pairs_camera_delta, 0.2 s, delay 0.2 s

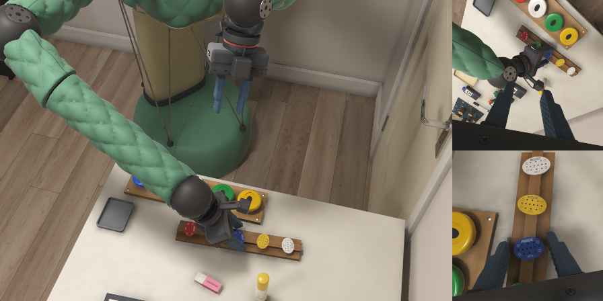R 29 197 1218, 49 50 72, 12 78 -62, 50. L 5 -87 1040, -16 87 47, 96 4 26, 36. Camera 1101, 1 -63 -78

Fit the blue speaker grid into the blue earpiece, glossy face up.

R: position x=-1 y=+1 z=+0 grip=-13 | L: position x=+0 y=+0 z=+0
